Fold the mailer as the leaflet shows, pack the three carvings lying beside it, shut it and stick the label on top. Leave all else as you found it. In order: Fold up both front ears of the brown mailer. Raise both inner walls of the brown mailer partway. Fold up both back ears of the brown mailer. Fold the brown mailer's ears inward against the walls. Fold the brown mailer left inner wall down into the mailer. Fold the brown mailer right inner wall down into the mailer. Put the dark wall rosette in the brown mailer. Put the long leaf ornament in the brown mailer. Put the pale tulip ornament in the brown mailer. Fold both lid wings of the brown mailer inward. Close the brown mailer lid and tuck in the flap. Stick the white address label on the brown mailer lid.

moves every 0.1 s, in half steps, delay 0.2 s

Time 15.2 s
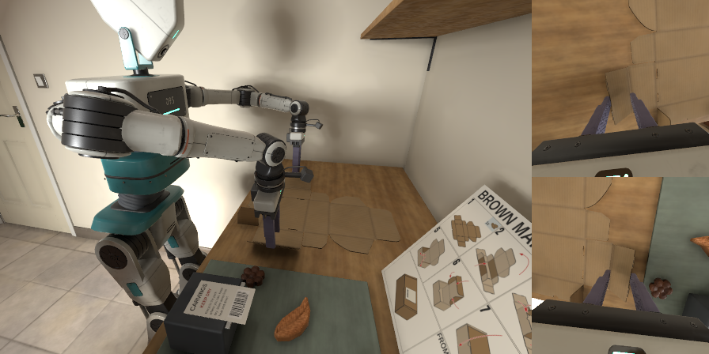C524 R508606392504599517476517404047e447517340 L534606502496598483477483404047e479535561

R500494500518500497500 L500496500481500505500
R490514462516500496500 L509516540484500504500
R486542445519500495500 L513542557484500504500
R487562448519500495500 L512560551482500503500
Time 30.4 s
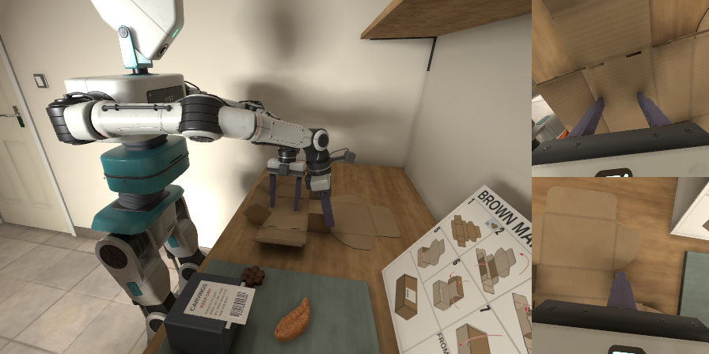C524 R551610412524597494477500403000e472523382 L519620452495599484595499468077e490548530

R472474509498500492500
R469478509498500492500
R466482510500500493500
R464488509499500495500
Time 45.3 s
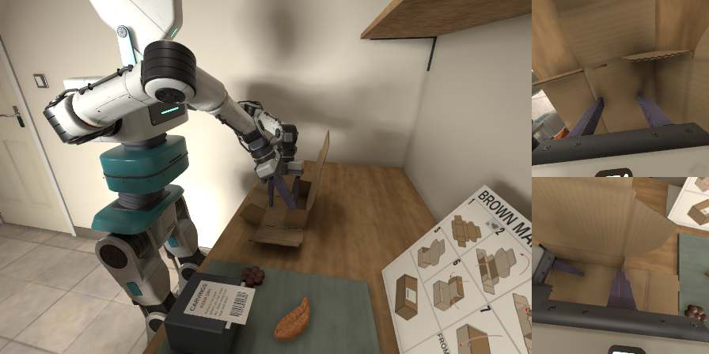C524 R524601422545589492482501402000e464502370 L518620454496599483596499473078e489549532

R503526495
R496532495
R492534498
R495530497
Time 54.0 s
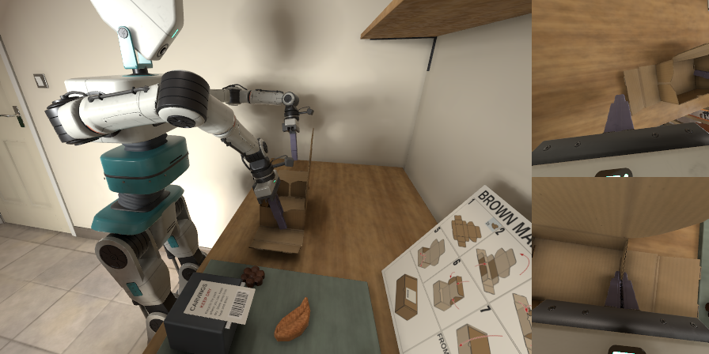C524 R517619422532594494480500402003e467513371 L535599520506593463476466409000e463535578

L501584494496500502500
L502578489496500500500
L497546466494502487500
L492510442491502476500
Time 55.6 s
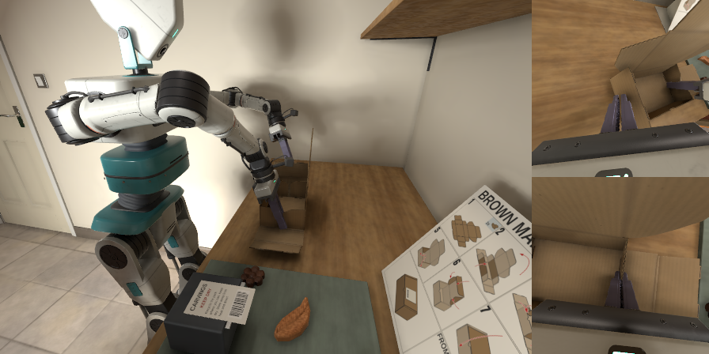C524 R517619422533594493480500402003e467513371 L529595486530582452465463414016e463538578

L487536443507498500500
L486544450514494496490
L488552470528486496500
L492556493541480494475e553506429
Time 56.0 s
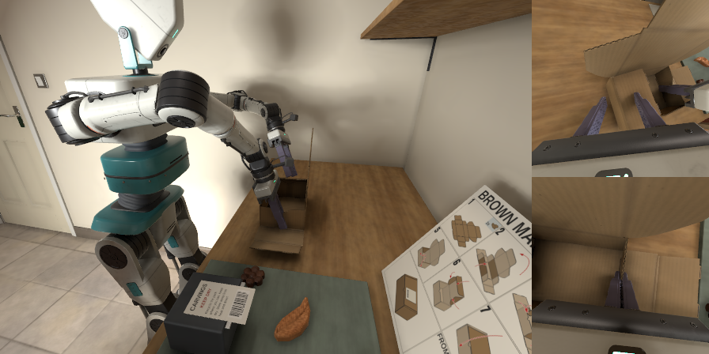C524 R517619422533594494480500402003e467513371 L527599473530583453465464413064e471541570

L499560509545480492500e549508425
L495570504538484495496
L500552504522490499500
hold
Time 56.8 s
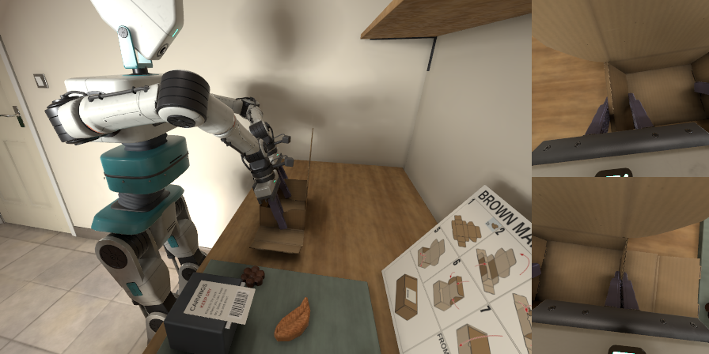C524 R517619422533594494480500402003e467513371 L525615470542590491480500402038e484546550

L503490534505502508509
R501518498 L506480534514518504500
R501518498499500502500 L506474522523536497522
L506472513528546491500
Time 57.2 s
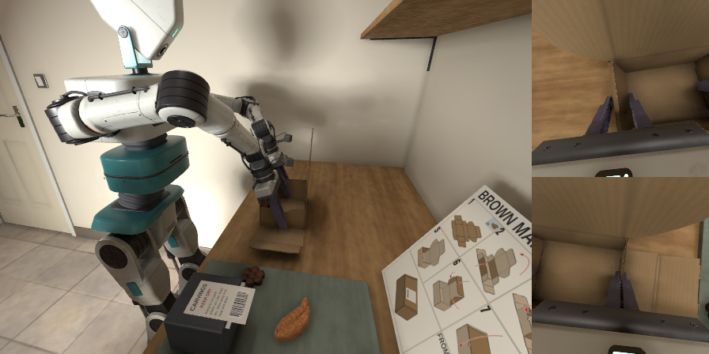C524 R517619422533594494480500402003e467513371 L525614474539592492480500402038e483545552

R500520496 L507472509529552490528
L508476502532554489500
L508480498532552489511
R500522496 L509482493532552489500
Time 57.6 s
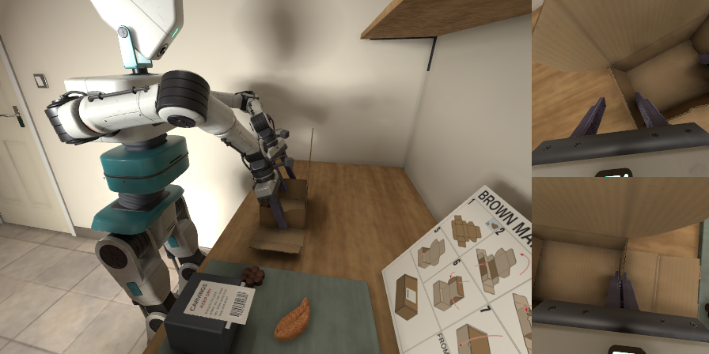C524 R517619422533594493481500402003e467513371 L526608477542591496450520416072e484539553

R501522494 L510484492531554491500
L509488489532554493500
R501524494499498502500 L506494485533554496500
L504500481532554498500
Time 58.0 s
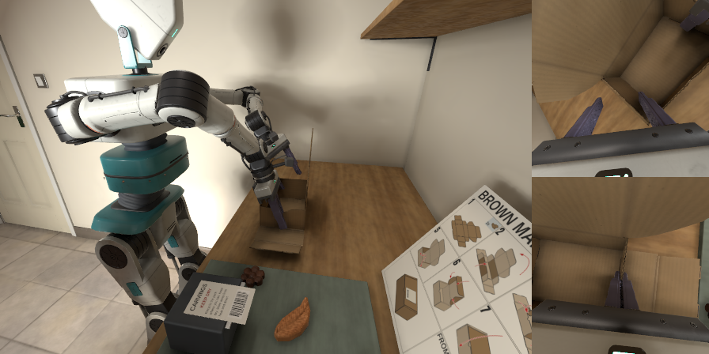C524 R517619422533594494481500402003e467513371 L527603476549587499425542449084e486534550

L503502483530550501500e512464479
R502526492499500502500 L504510493520530502500e508470482
L506516506509510501500e502488497
L508512521e495492513
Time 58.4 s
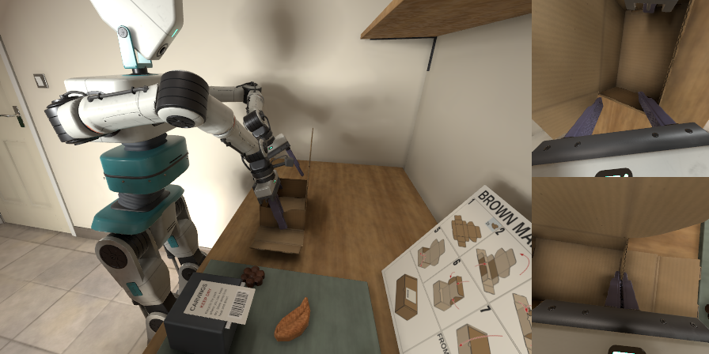C524 R517619422533594494481500402003e467513371 L527602472551586498414551493084e488528546

L511506532e492484518
L512500539e491476520
L511498541e491472520
L510506538e494482515
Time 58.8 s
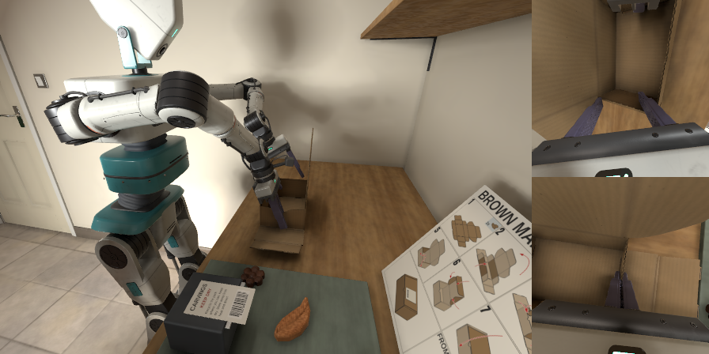C524 R518619423533594494481500402003e468513372 L528603472551586497414551498084e488525547

L509516536
L509524536
L510530534
L510538534
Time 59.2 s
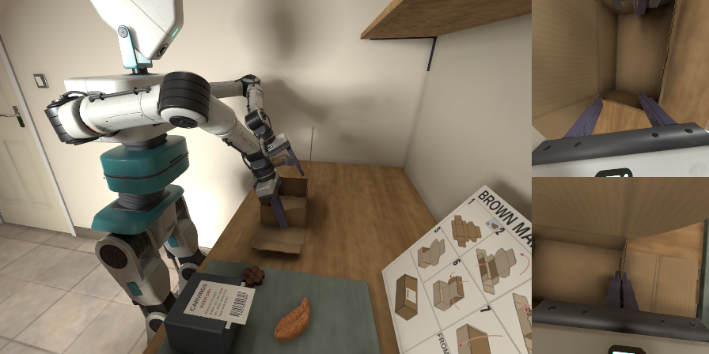C524 R518619424533594494481501402003e468513373 L528603474550586494414550497084e487522549

L510544534514498499503
L510544534514498499503
L510542534513498498503
L508544530512498500503
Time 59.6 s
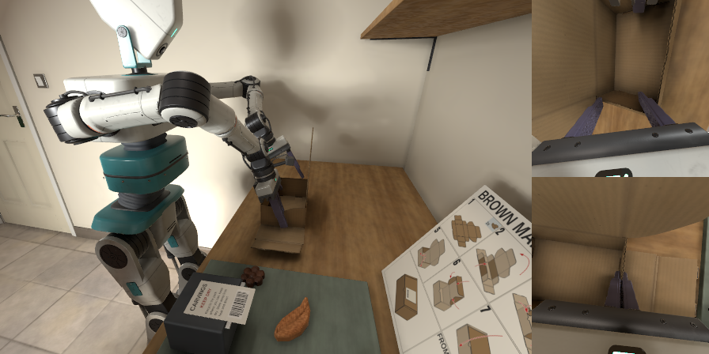C524 R518619424533594494481500402003e468514373 L528605474550586494414550496083e487524549

L506544525
L503540511
L501540498
L500540496510500503500
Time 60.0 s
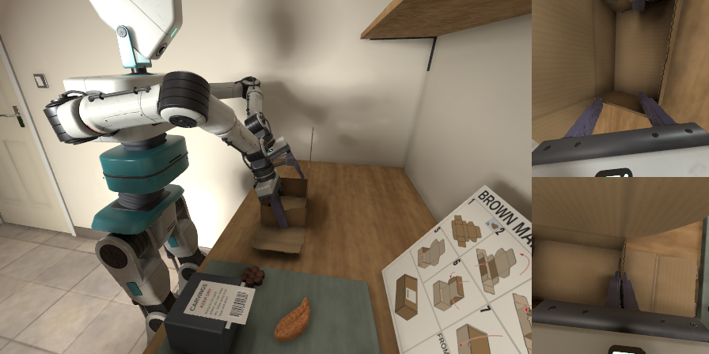C524 R518619424533594494481500402003e468514373 L528606474552585495414551497084e487524548

L499538497
R496526479 L498538496
hold
hold
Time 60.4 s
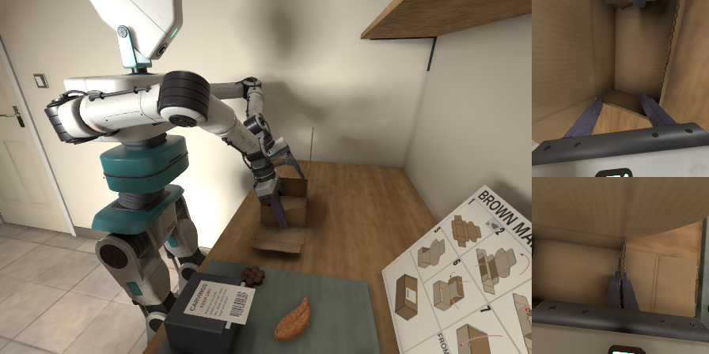C524 R518619424533594494481500402003e468514373 L529606474553585499415553497085e488525545

R498526480 L498536499
hold
hold
R498518485501498503510 L497518498
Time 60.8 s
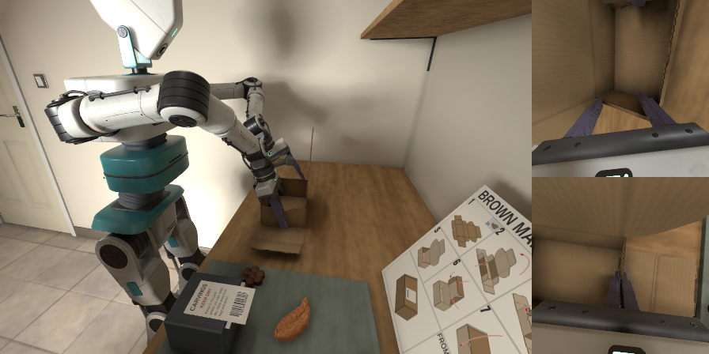C524 R518619424533594493481500402003e468514373 L529606473553585499415553498085e489525544

R499510490501498503517 L497502498
R499504495 L498486499
R500490500 L500474500498498503500
R500450504 L500478507487480502500
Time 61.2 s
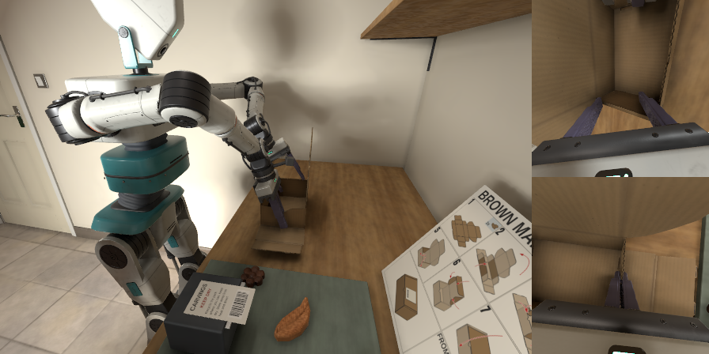C524 R518619423533594494481500402004e468513372 L528606473552586500414552499086e489524544

R501410503500500500500 L500494516474458501497
R497400489 L499502521468448502500
R495410474 L499504518468448502486
R490442443502500501500 L496512514471448506500
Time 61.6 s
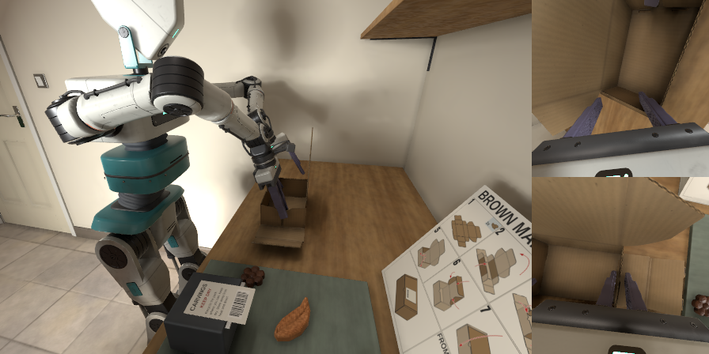C524 R518606423532594494481500402020e466507370 L528602476551586499417549474086e487524547

R482474413503500502493e448484423 L494520510471448510489
R479500399513498505500e434506400 L494522506471448510500
R476510402524494510488e422530389 L495522504471448510483
R477516405531494511500e413546392 L495526497471448510500
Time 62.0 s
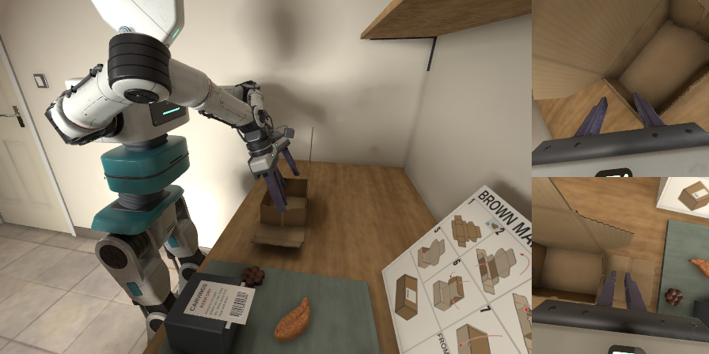C524 R515595409532595496482502402020e456500358 L527605479546589498433534434062e485528552

R477516405531494511493e413550411 L495530492471448510483
R477516405531492511500 L495532488471448510500
R479512413529492510500 L498530487473452510500
R486510445518496506500 L499518490484470507500
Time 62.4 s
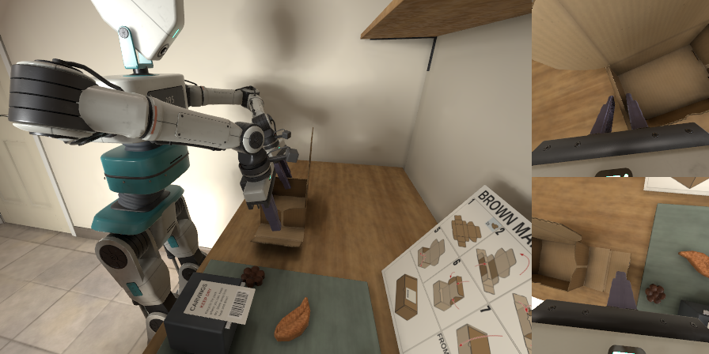C524 R509598388524595520485524404000e438509335 L526611478540592495464511407028e484534553

R497504482506498501500
hold
hold
hold
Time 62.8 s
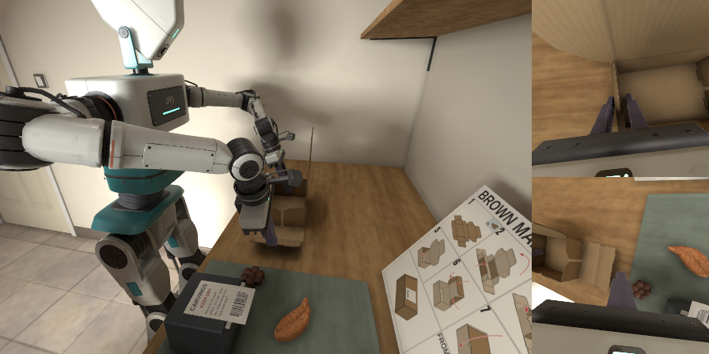C524 R507599378520593532487535407000e428516328 L526614476537593493481500402028e484538553

hold
R499524502 L499500502498500499493
R500548504502500501500
R501558505503500499500 L499502502
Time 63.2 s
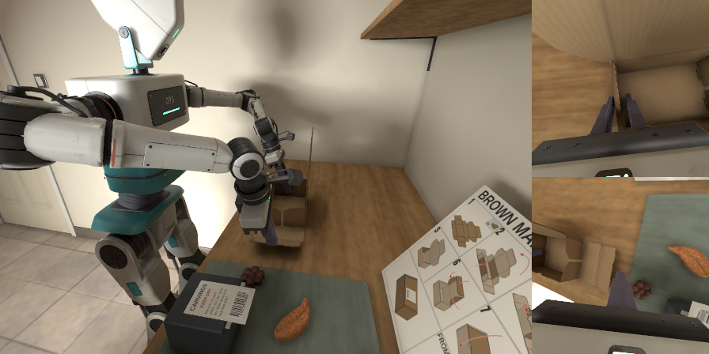C524 R507600378520593531487534407000e428516328 L526614476537593493481500402028e484538553

R502556504503500499500
R500554504503498499500 L499502502500500500493
R500550504503498499500 L499500502
R501532503 L499500502502500501495
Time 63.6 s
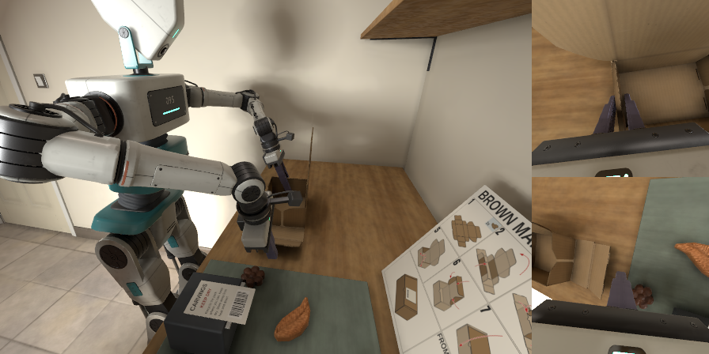C524 R507612379519592533487536407000e431520328 L526614477537593493481500402014e484538554

hold
L500500500500500500497
hold
R501500503499500497500
R507498527499500486500e500492500
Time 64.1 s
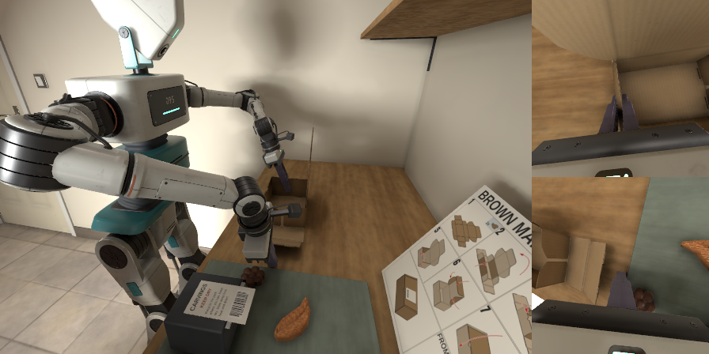C524 R507617380519592534488537408000e432524329 L526614477537593493481500402009e484538554

R511494556501500475500
R512478565500500472500e495496497
R511464560499500474500e496498500
R510450554499498478500 Le502498501
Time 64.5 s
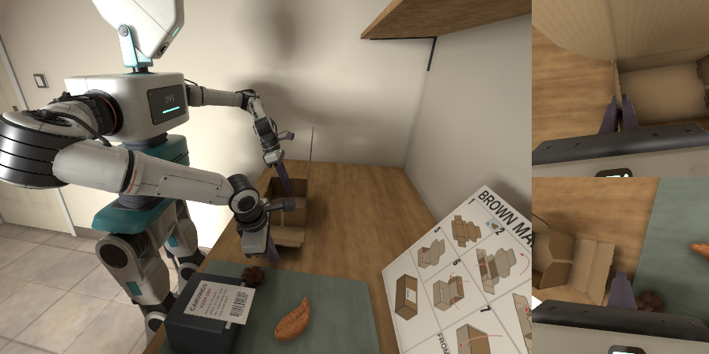C524 R509617386528590534492537408000e432522329 L526614477537593493481500402009e484537553

R508444549500498484500
R510446550500500488500
R509454552499500495515
R513456561500498496500
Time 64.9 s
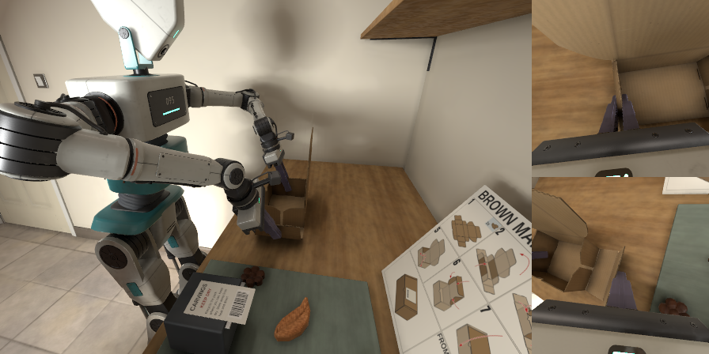C524 R511606398543584533498537407000e431519329 L526614477537593493481500402009e484537554

R514466562500498496540
R516478563501498498540
R516490563503498499540
R516504563503498499535
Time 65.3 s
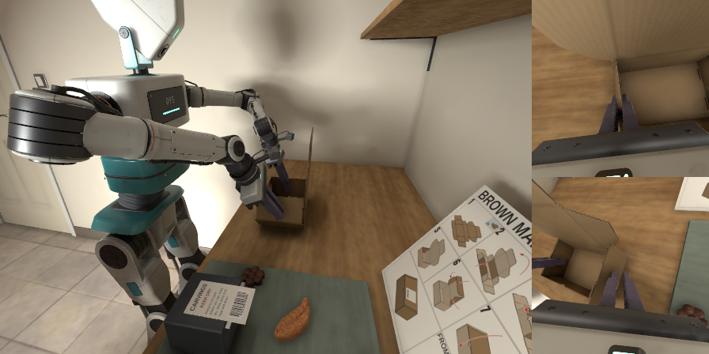C524 R514597409546583532500537407025e438516333 L526614477537593493480500402009e484537554

R514518562502500501500
R510530557495502501488e556506554
R504542551485506502477
R499550530471514506500
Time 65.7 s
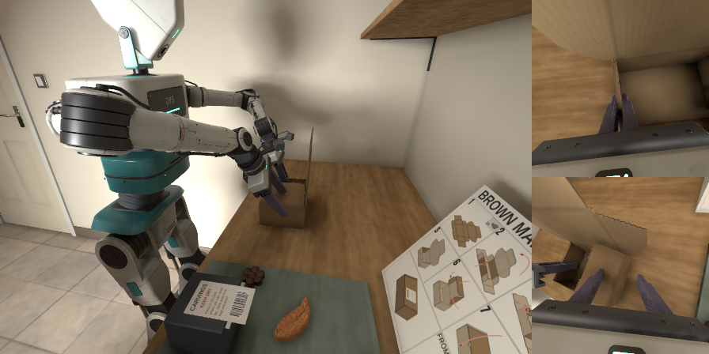C524 R517597423546582534500538407077e448517341 L526614477537593493481500402009e484537554

R495552509460520509461
R494558494456520507500
R494562487461518507500e547514593
R494544494478510506500e527512560
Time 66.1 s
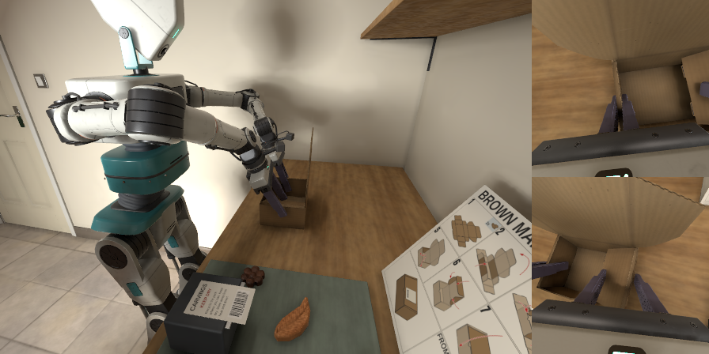C524 R517607430544589512490519402055e462517358 L526614477537593493481500402009e484537553

R498518496
L500500500
hold
R499500497500500500497
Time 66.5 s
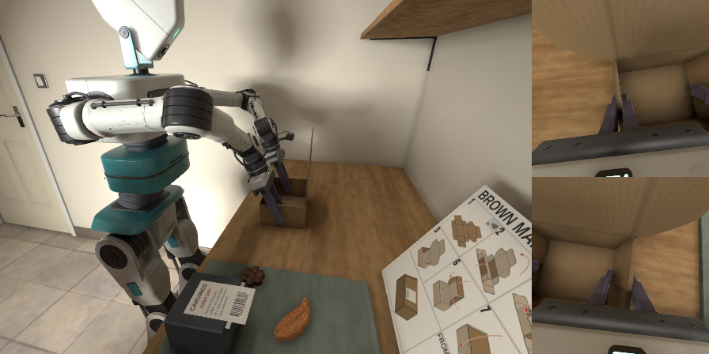C524 R517615429542591492481500402039e468519371 L526614477537593493481500402009e484537553

R498496485501500503500
R495490469500498507510
R496484467493490508503
R497480473485478505515
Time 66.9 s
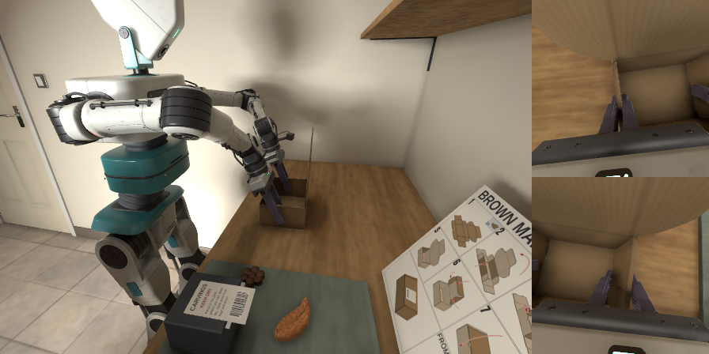C524 R516615427541591493481500402039e467519369 L526614477537593493481500402009e484537554

R499476478477466503500
R499474486473456503515
R501476487468452502500e500464519
R503476495468452499521
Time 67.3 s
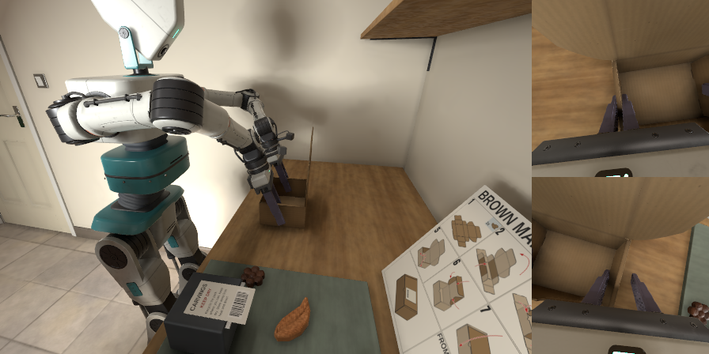C524 R516611423539592491497492400045e466514366 L526614476537593491480498402009e484537554

R504478500468452499500
R506480501469452501509
R506482501469452501500
R507484504471452502500
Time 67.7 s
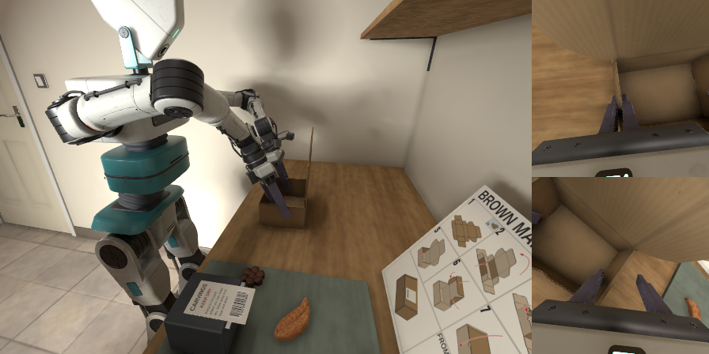C524 R516606421543589485532469410076e466508370 L526614477537593492481499402009e484537554

R507490509471452506500
R506496510472452509500e502480529
R506500510471452510500
R504500509472454509500
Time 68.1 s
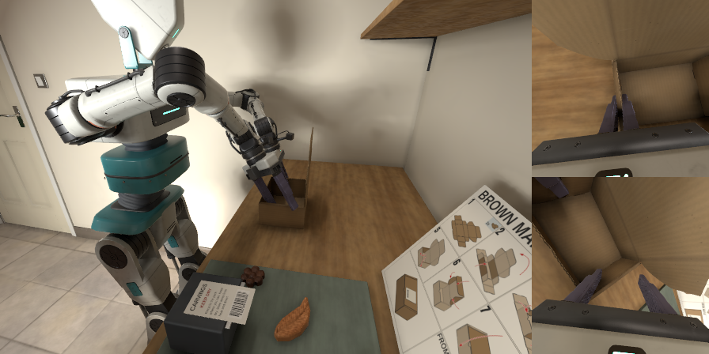C524 R518603423547586483561454436086e466504375 L525614476537593492480499402009e484537554

R501508498483472506500
R498516487
R497512477
R494502471495500501500
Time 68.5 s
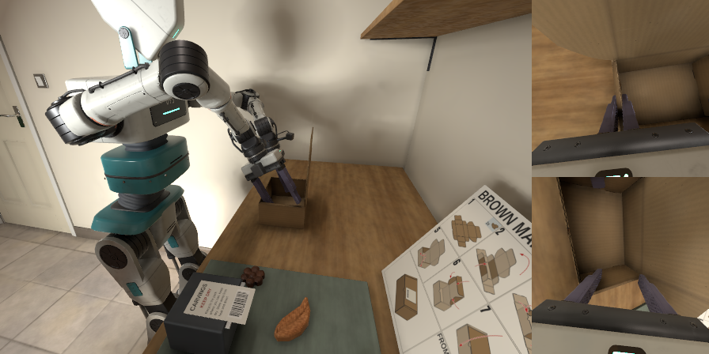C524 R519603427548586484579449466085e467501380 L525614476537593491480499402009e484537553

R494496466
R494496464
R495506465
R496516467
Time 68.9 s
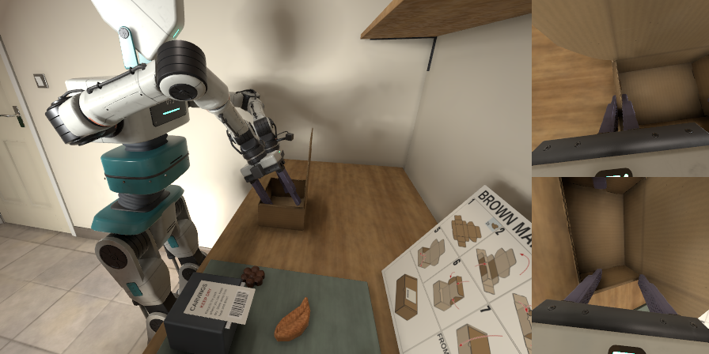C524 R519603425548586486579450465086e466501377 L525614474537593491480499402009e484537552

R496524467
R495530469
R495534469
R498542468e511528504
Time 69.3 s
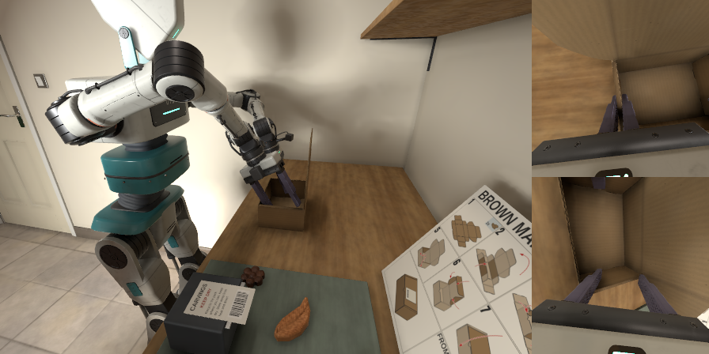C524 R519604424549586487579450464085e465502375 L525614474537593492480499402009e485538552

R496544467e512536500
R494542466e510536499
R497542470
R496542475
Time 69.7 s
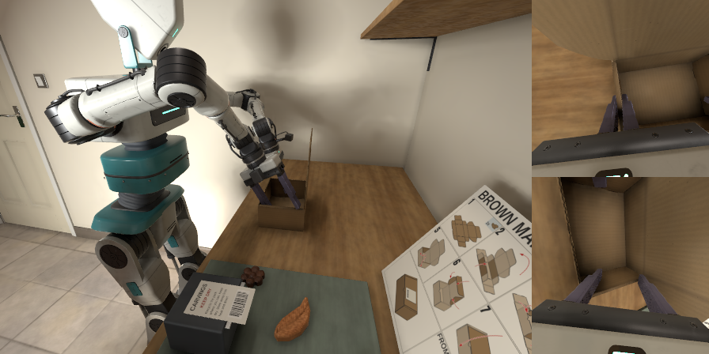C524 R519606425549586487579449465085e467505375 L525614474537593492480499402009e485537552

R498540485
R500538493
R499538495
hold
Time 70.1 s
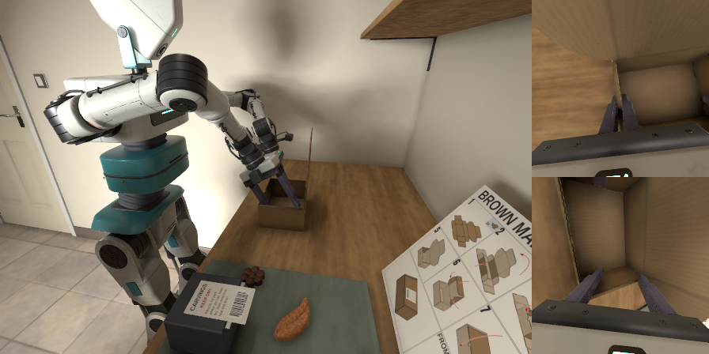C524 R519606425551585484577447465086e467507376 L525614474537593492480500402009e485537552

R495538488496498511500
hold
hold
R492526474
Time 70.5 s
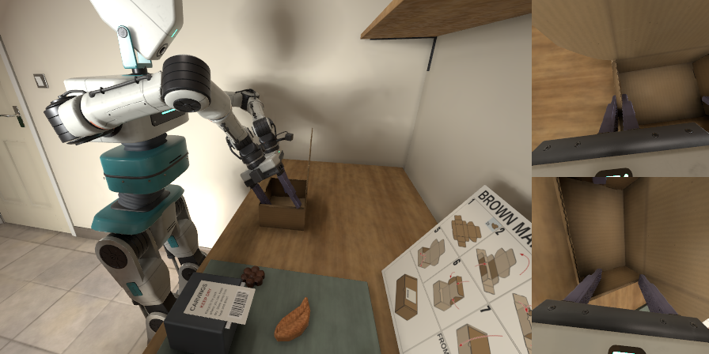C524 R519606426551584483577446466086e468507378 L525614475537593492481500402009e484537552

R491514464
R489502463
R491492464
R494484471
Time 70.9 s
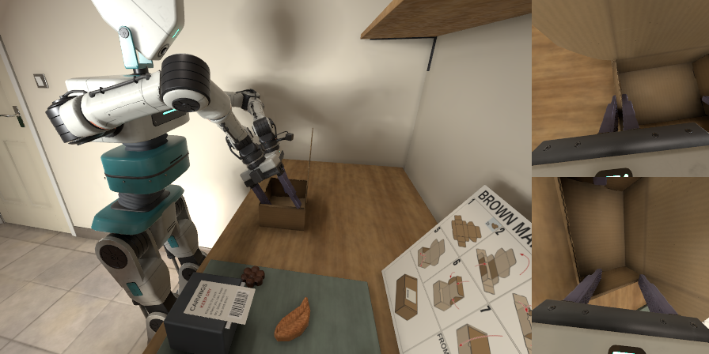C524 R519606425551585485578447466086e467507376 L525614475537593492480499402009e485537552

R494486471
R495498469
R495512469
R494522471
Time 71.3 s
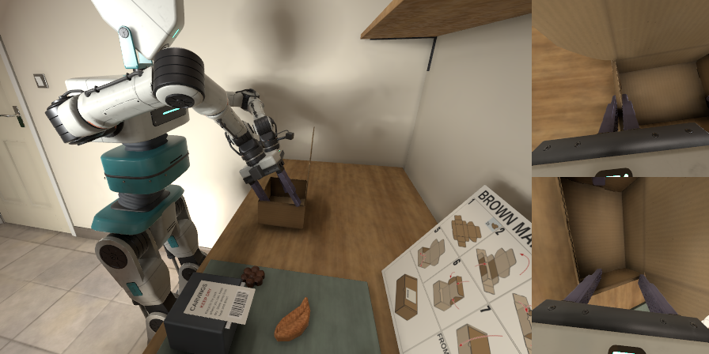C524 R519603423549586485579449465086e466504373 L524613473535593489480496402010e484537553

R494526471
R495530469
R495532469
R495532469 L510502527503496499504
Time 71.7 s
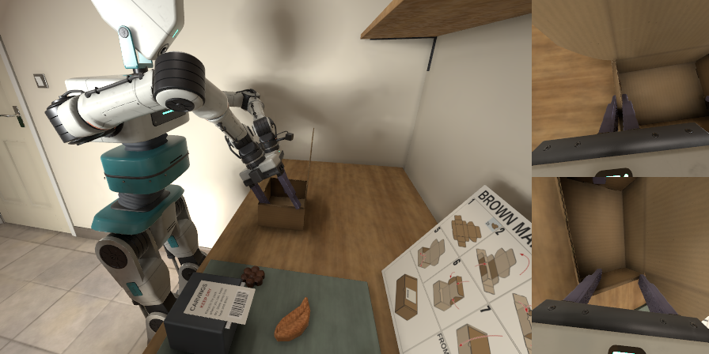C524 R518605423549586486578449464086e466506372 L524613474536593491480499402009e485537552

R495536469
R496538472
R497540477
R497544477
